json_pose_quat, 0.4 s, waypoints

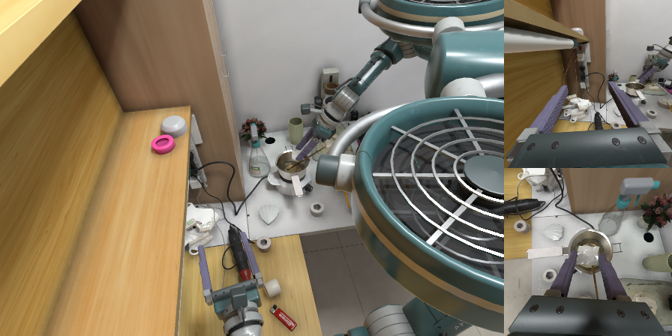R 417 -237 162, 54 12 -83, 22 -98 0, 41. L 480 208 291, 57 -82 0, -82 -57 0, 80. Camera 250 494 852, 30 -64 -70, -94 -31 -12
{"right": {"position": [0.417, -0.237, 0.162], "rotation": [0.031, -0.952, -0.105, -0.286], "gripper": 0.041}, "left": {"position": [0.480, 0.208, 0.291], "rotation": [0.329, 0.626, -0.330, 0.625], "gripper": 0.080}}

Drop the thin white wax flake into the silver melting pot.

{"right": {"position": [0.441, -0.238, 0.136], "rotation": [0.031, -0.951, -0.101, -0.290], "gripper": 0.039}, "left": {"rotation": [0.330, 0.626, -0.330, 0.625]}}
